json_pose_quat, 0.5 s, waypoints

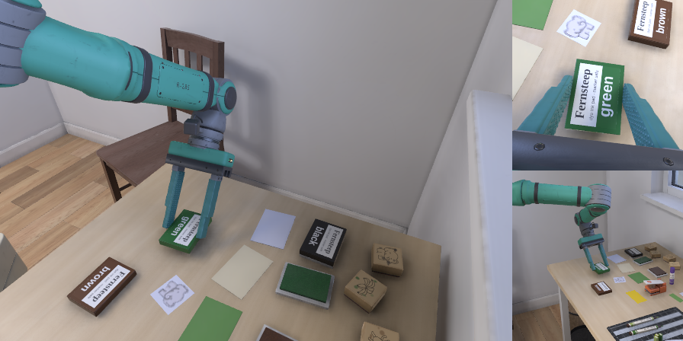R 379 -336 787, -40 -49 -78, -78 63 0, 67. Camera 384 -813 1261, 24 77 -59, 95 -30 -1
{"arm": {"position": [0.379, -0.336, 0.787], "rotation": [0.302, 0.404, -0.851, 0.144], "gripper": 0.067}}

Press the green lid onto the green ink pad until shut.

{"arm": {"position": [0.435, -0.383, 0.826], "rotation": [0.250, 0.629, -0.701, 0.223], "gripper": 0.054}}
